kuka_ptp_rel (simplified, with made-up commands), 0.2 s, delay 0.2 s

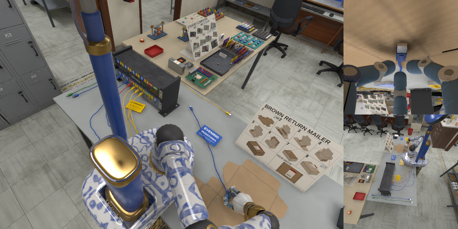R joints 128 80 62 105 -42 64 -166, 201 -305 37, 34 54 -77, -53 79 32, 12, tips 0 -17 144, 15 9 145, -7 3 145. Torso joints 588. Base. Camera -244 -227 944, 51 39 -77, 68 -73 8

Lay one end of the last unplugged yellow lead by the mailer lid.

PTP_REL {A1 0.08, A2 0.64, A3 0.07, A4 -0.16, A5 -0.65, A6 0.10, A7 0.19}
GRIP(20.1)
SET_torso({t1 3.1})
